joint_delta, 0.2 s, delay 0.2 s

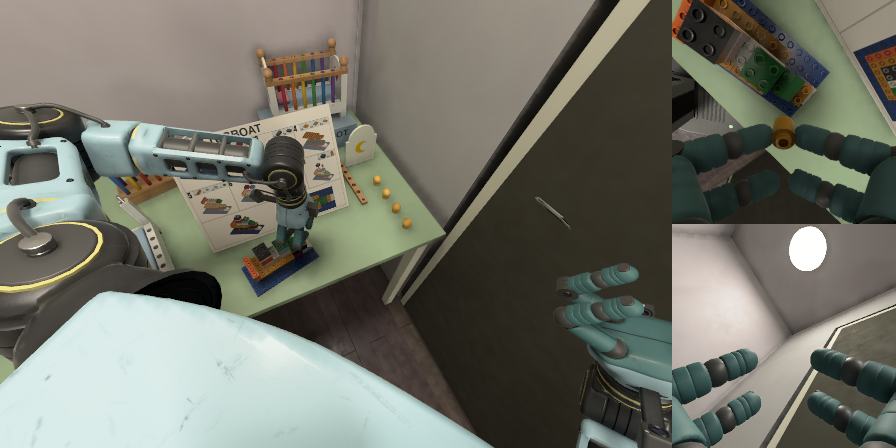R joints -29 10 7 137 -21 64 98, 297 -165 470, 16 51 85, -1 -86 51, 34, tips 19 -25 109, 19 25 109, -19 25 110, -19 -25 110. L joints 71 75 -92 132 -108 78 72, 344 256 140, 1 0 -100, 97 23 1, 11, tips 19 13 109, 19 -14 109, -19 -11 107, -19 11 107. Torso joints 733. Base. Head 29 57. Camera 112 34 661, 47 26 -84, 48 -88 0

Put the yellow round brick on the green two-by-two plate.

R500500500500500499500501t500500501i500500501m500500500r500500500 L472557488524478474547489t500498499i500505497m500500500r500500500 B500500500
